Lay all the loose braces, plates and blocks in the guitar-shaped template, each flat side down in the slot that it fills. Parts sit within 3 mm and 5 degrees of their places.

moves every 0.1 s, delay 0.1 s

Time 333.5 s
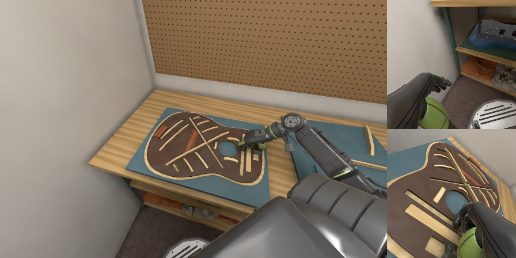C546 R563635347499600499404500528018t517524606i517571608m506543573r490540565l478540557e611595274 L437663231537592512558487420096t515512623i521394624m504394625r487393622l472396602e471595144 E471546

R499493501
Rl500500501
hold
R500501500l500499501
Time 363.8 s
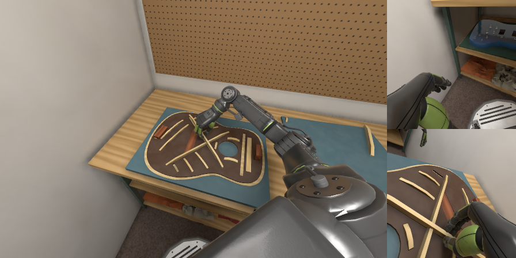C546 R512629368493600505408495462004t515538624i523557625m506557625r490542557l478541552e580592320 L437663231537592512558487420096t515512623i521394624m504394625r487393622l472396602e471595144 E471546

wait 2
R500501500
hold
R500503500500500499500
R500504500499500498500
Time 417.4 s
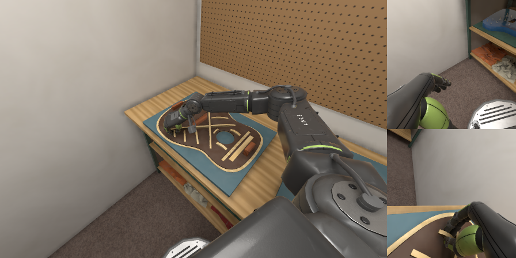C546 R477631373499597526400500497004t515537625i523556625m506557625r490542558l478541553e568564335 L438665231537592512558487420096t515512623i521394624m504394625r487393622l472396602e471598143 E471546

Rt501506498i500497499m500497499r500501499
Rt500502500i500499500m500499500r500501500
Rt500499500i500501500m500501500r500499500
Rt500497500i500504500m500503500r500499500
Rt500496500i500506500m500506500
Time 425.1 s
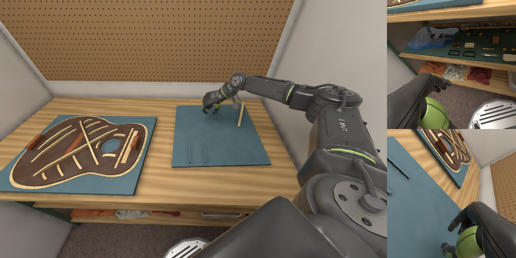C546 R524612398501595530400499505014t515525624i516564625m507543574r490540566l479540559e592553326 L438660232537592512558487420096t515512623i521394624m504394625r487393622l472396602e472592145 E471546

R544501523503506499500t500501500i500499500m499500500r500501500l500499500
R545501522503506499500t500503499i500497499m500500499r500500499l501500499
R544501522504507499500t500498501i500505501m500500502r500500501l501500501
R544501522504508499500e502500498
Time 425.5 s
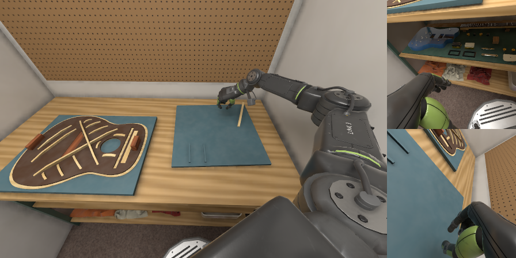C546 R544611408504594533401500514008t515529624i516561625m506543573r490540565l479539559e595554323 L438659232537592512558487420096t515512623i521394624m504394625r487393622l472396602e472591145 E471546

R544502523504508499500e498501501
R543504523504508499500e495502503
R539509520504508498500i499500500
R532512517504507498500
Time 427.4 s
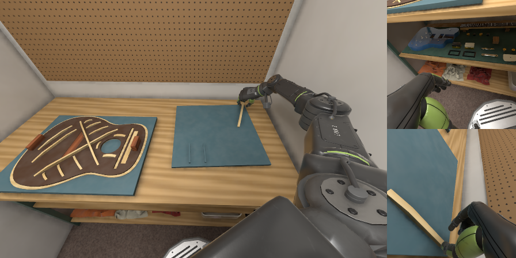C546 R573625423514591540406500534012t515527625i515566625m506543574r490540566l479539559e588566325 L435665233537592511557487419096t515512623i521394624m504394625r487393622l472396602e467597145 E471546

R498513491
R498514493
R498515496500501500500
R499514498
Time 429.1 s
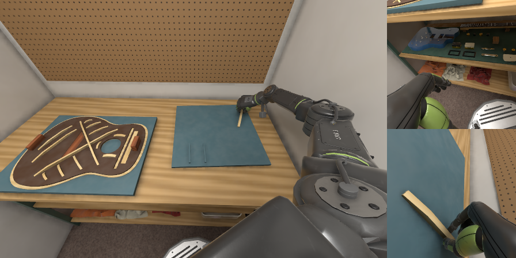C546 R572635419516590540407500536001t515535625i516559626m506543574r490540566l479539559e591569323 L435665233537592511557487419096t515512623i521394624m504394625r487393622l472396602e467597146 E471546

R499499500
R499494500t501508498i501492498m500500497r500500497l500500497
R499488499m500500497r500500497
R499483499m500500497r500500497l501501498
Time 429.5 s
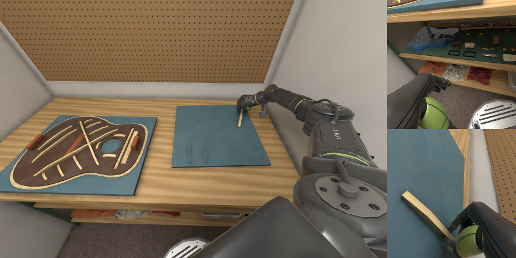C546 R572634419516590540407500536000t515536624i516558625m507543571r490540563l479539557e591569323 L435665233537592511557487419096t515512623i521394624m504394625r487393622l472396602e467597145 E471546

R499477499m500500497r500500497l501501498
R500471499
R499472499m500500497r500501498l500500498e507485496
R499476499
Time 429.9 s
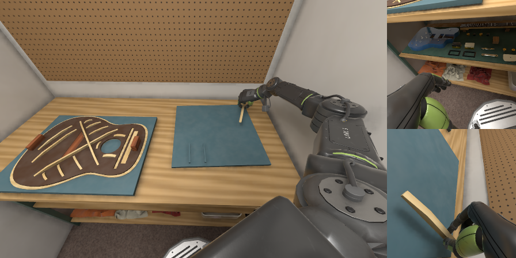C546 R572624419516590540407500536000t515536624i516558626m507544568r490540560l479540554e594564321 L435665233537592511557487419096t515512623i521394624m504394625r487393622l472396602e467597145 E471546

R499482499
R500488500m500501498r499501499l500501499
R499494500
hold
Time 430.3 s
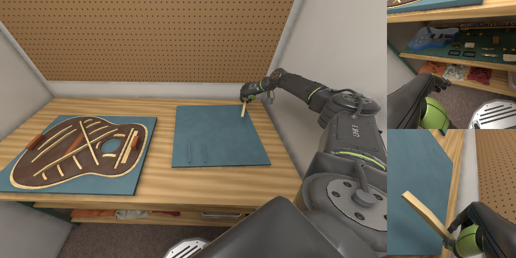C546 R574610419516590541406500535001t515536624i516558626m507544565r490541558l479541553e598554321 L438660232537592512558487420096t515512623i521394624m504394625r487393622l472396602e472592145 E471546

hold
hold
R497492499
R493482498
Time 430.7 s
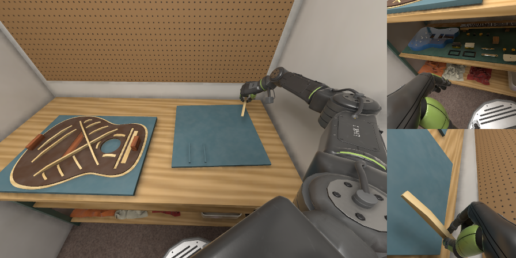C546 R574609419516590540406500535001t515536624i516558626m507545564r490542558l478541552e598554321 L438660232537592512558487420096t515512623i521394624m504394625r487393622l472396602e472592145 E471546

R484476495500499500500
R473475492500498500500
R460481491500497500500
R450489492500497500500
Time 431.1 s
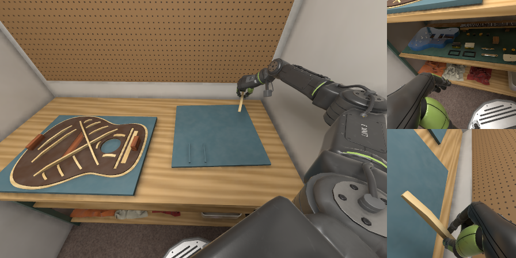C546 R565599417515590541406500533001t515536624i516558626m507545564r490542558l478541552e600551320 L438660232537592512558487420096t515512623i521394624m504394625r487393622l472396602e471592145 E471546

R445495495500497500500e488495511
R445498498499497500500
R446500501500497500500
R446502503500497500500
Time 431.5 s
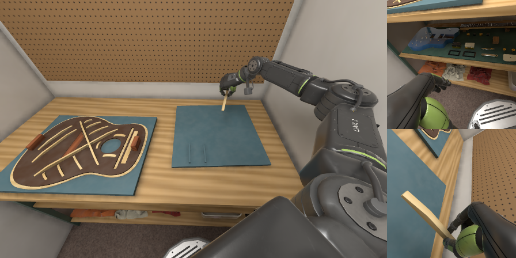C546 R537603416513590541404500530001t515536624i516558626m507545564r490542558l478541552e590556325 L435665233537592511557487419096t515512623i521394624m504394625r487393622l472396602e467597146 E471546

R446501504500497501500
R445501504500497501500
R446501502500498500500e466497517
R446500500500498500500e465496515
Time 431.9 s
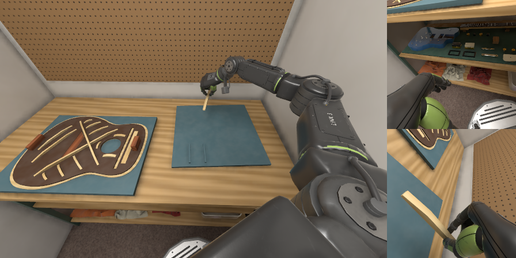C546 R514603417511591541403500526001t515536624i516558626m507545564r490542558l478541552e576556333 L435665233537592511557487419096t515512623i521394624m504394625r487393622l472396602e467597145 E471546

R446499498500497500500e464498513
R446501494500497500500e466499510
R447501489500497500500e468498508
R449500484500497500500e472496506
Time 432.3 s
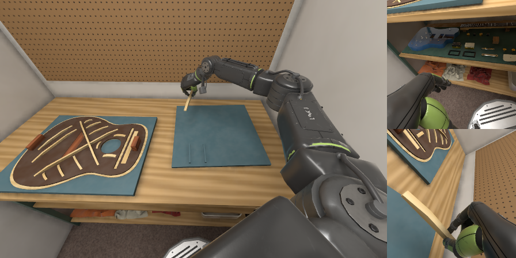C546 R490603415509591541402500521001t515536624i516558626m507545564r490542558l478541552e561555338 L435666233537592511557487419096t515512623i521394624m504394625r487393622l472396602e468597145 E471546

R451500478501497500500
R453501472500497500500
R457500468500497501500
R460500465500497501500
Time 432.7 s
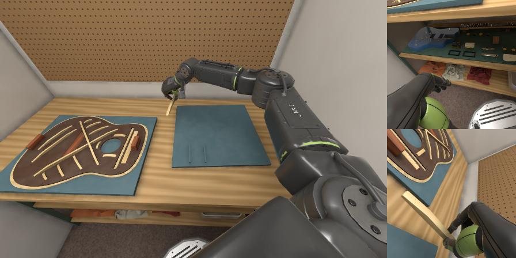C546 R472603406508591541402500518001t515536624i516558626m507545564r490542558l478541552e553553339 L435665233537592511557487419096t515512623i521394624m504394625r487393622l472396602e468597145 E471546

R462501462500497500500e484492501
R463501460500497500500e482491501
R464500459500497500500e483495500
R465501458499497500500e482496499
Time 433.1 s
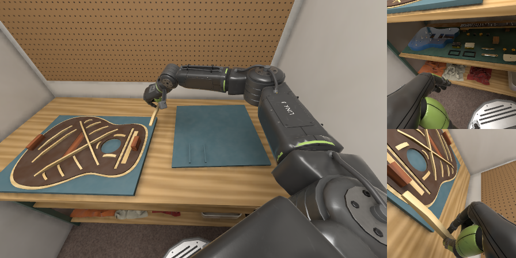C546 R455603390505591542401500513001t515536624i516558626m507545564r490542558l478541552e546551340 L435666233537592511557487419096t515512623i521394624m504394625r487393622l472396602e468597145 E471546

R465500459499497500500e477496499
R465500460500497500500e475496498
R462500462500497501500e470498497
R461504463499497500500e466502495
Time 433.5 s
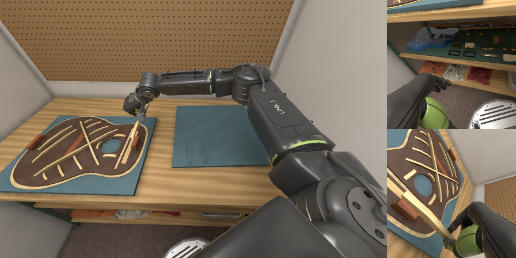C546 R436603371503591542400500508001t515536624i516558626m507545564r490542558l478541552e534549339 L435666233537592511557487419096t515512623i521394624m504394625r487393622l472396602e468597146 E471546

R458505467500497500500e462502492
R459512472500497500500e462507490
R469525480e470515491
R481538489500499501500e481522493
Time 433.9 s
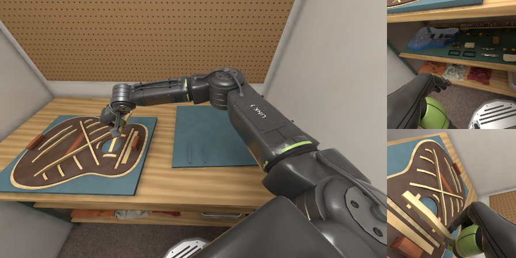C546 R421606359501591541400500504001t515536624i516558626m507545564r490542558l478541552e521551336 L435666233537592511557487419096t515512623i521394624m504394625r487393622l472396602e468597146 E471546

R493544496e489523495
R499539499
R500529501
R502523500
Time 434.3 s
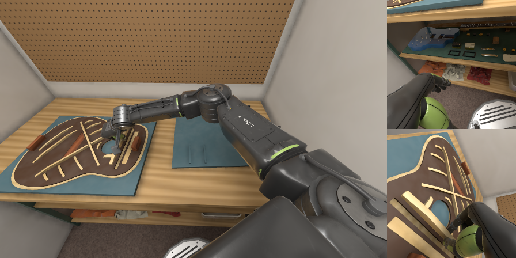C546 R417625358501591541400499504001t515536624i516558626m507545564r490542558l478541552e515560334 L435667233537592511557487419096t515512623i521394624m504394625r487393622l472396602e468597146 E471546

R501509500
hold
hold
hold
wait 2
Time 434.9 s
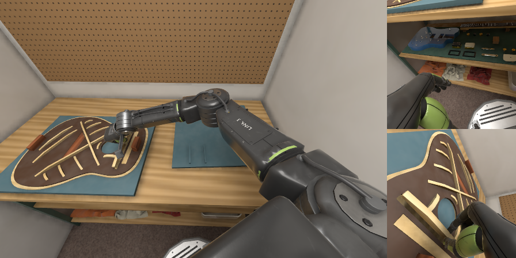C546 R417628358501591541400499504001t515536624i516558626m507545564r490542558l478541552e514564333 L435666233537592511557487419096t515512623i521394624m504394625r487393622l472396602e468598146 E471546

R502501499
hold
hold
hold
R501504502502500500500
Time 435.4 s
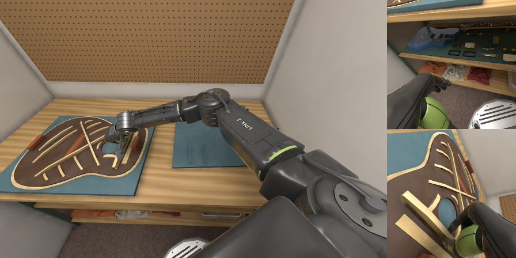C546 R418628358501591541400499504001t515536624i516558626m507545564r490542558l478541552e515564333 L435666233537592511557487419096t515512623i521394624m504394625r487393622l472396602e468598146 E471546

R501506503504501500500
R500506502
R500505500501501501500
R501503500501500501500
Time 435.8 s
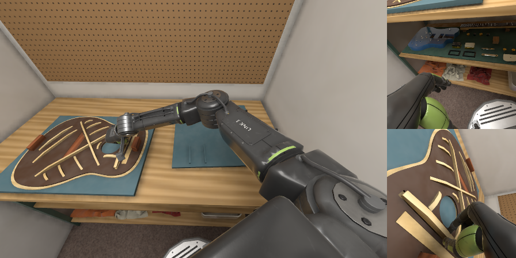C546 R418630359501589545400499505001t515536624i516558626m507545564r490542558l478541552e514566333 L435666233537592511557487419096t515512623i521394624m504394625r487393622l472396602e468598146 E471546

R501502500501498500500
R500501500501500500500
R500501499500502500500
R500501497500501500500
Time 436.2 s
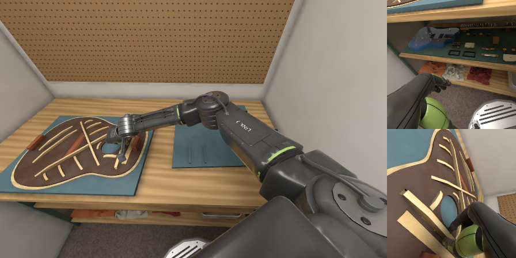C546 R418631359501589545400499505001t515536624i516558626m507545564r490542558l478541552e514566333 L435666233537592511557487419096t515512623i521394624m504394625r487393622l472396602e468598146 E471546

R500501497501499500500
hold
hold
R501501500
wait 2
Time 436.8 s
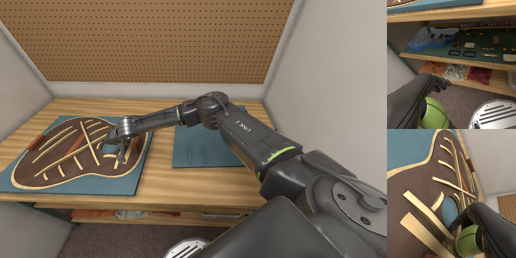C546 R418631358501589546400499504001t515536624i516558626m507545564r490542558l478541552e514566333 L435666233537592511557487419096t515512623i521394624m504394625r487393622l472396602e468598146 E471546

hold
R501501500499501500500
hold
R501502500499501501500
R500502500499500501500
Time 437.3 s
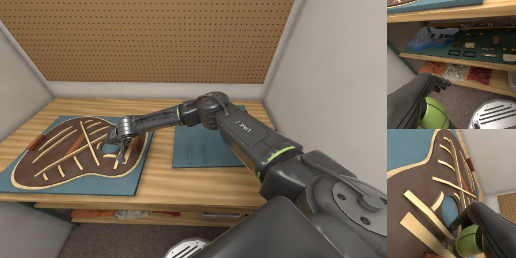C546 R418631358501589545400499505001t515536624i516558626m507545564r490542558l478541552e514566333 L435666233537592511557487419096t515512623i521394624m504394625r487393622l472396602e468598146 E471546

R499502501499499500500
R500502501499499500500
R501502500499500500500
hold
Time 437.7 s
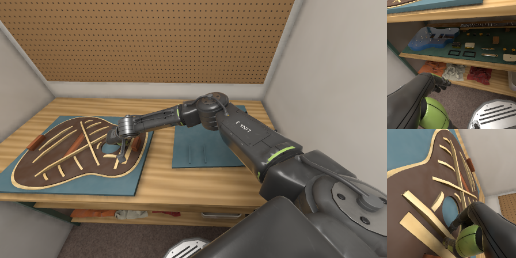C546 R418632358500590544400498505001t515536624i516558626m507545564r490542558l478541552e515567333 L435666233537592511557487419096t515512623i521394624m504394625r487393622l472396602e468598146 E471546

hold
Rt502505499i501494498
Rt500502499i500498499
Rt500499500i500501500
Rt500497500i500503500
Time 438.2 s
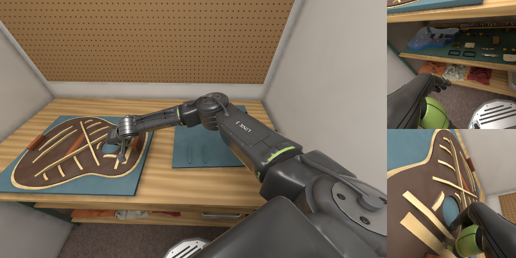C546 R418632358500590544400498505002t515535625i516559626m507545564r490542558l478541552e515567333 L435666233537592511557487419096t515512623i521394624m504394625r487393622l472396602e468598146 E471546

Rt500495500i499505500
Rt500488500i499513500m500501503r500500502l500499502
Rt500490500i500510500m500501504l501497503
Rt500494500i500506500m500499506r500499506l501497504
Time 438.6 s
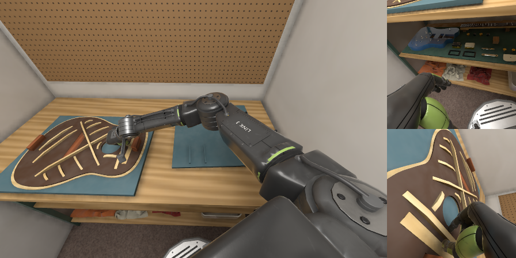C546 R418632358500590544400498505011t515529625i515565626m507545565r490542558l478541553e515567333 L435666233537592511557487419096t515512623i521394624m504394625r487393622l472396602e468598146 E471546

Rm499500504
Rm499499505r500499505
Rm500500502r500500502l500500502
Rm500500502r500500502
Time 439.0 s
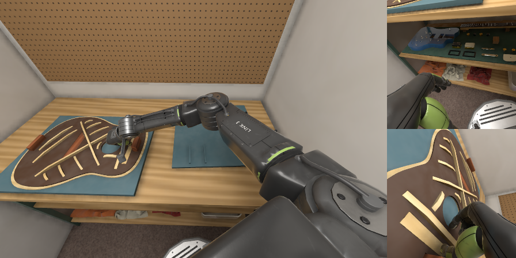C546 R418632358500590544400498505020t515522625i515572626m506544572r490540565l479538557e515567333 L435666233537592511557487419096t515512623i521394624m504394625r487393622l472396602e468598146 E471546

R501500500m500500502
R501498500l500501501
R500495501
R500491501
R501485500l501500501
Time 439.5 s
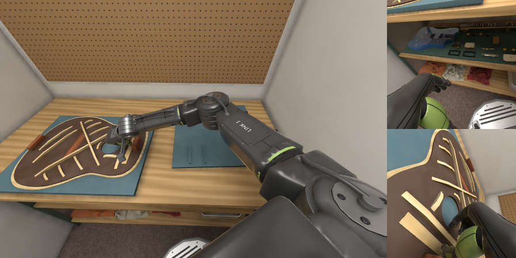C546 R418631358500590544400498505020t515522625i515572626m506544574r490541566l478539559e515566333 L435666233537592511557487419096t515512623i521394624m504394625r487393622l472396602e468598146 E471546

R501471500
R500458500e502472504
R500456500
R500463500
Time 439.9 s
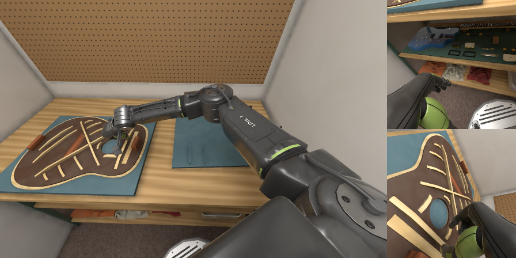C546 R418619358500590544400498505020t515522625i515572626m506544574r490541566l479539560e516559334 L435666233537592511557487419096t515512623i521394624m504394625r487393622l472396602e468597146 E471546

R500474500
R500483501
R501492501
R501498500
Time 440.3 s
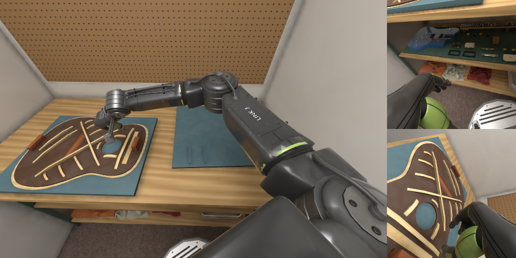C546 R418607358500590544400498505020t515522625i515572626m506544574r490541566l479539560e517552335 L435667233537592511557487419096t515512623i521394624m504394625r487393622l472396602e468598146 E471546

hold
hold
hold
hold
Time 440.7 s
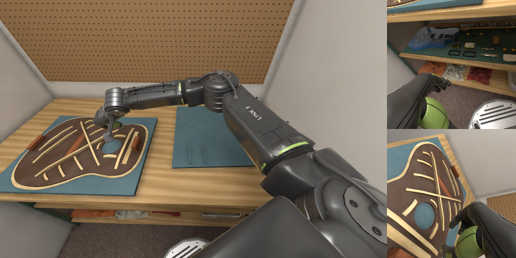C546 R418606358500590544400498505020t515522625i515572626m506544574r490541566l479539560e517552335 L435667233537592511557487419096t515512623i521394624m504394625r487393622l472396602e468598146 E471546

hold
hold
hold
hold
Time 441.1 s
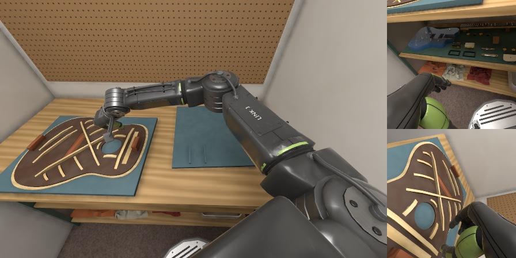C546 R418606358500590544400498505020t515522625i515572626m506544574r490541566l479539560e517552335 L435667233537592511557487419096t515512623i521394624m504394625r487393622l472396602e468598146 E471546

done
